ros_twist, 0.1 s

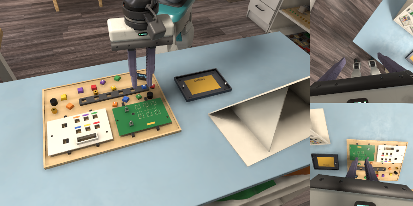R 151 -672 157, 0 0 -100, -80 -61 0, 26. L 441 0 234, 0 0 -100, 0 -100 0, 128. Base. Camera 342 -1037 552, -25 60 -76, 91 41 3

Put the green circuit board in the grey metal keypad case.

right_twist: {linear: {x: -0.009, y: -0.030, z: -0.018}, angular: {x: 0.04, y: 0.01, z: 0.77}}
right_gripper: {position: 0.026}
left_twist: {linear: {x: 0.000, y: 0.000, z: 0.000}, angular: {x: 0.00, y: 0.00, z: 0.00}}
left_gripper: {position: 0.128}
cmd_vel: {linear: {x: 0.000, y: 0.000}, angular: {z: 0.00}}
